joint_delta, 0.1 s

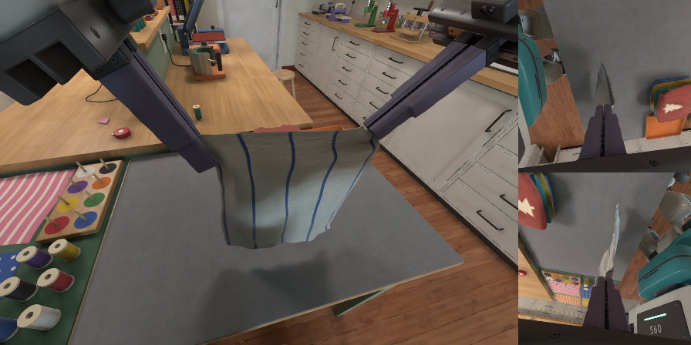R joints 132 60 -107 100 -29 84 119, 373 -158 1120, -15 65 -74, -97 -25 -3, 2. L joints 110 37 -60 117 119 -98 16, 316 65 1115, 12 -33 -94, 97 25 3, 2. Torso joints 288. Base. Head 0 46. Camera 151 0 1258, 70 0 -72, 0 -100 0

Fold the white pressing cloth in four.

R487509494517491491499498 L479507494518496512505499 B500500500 E500501
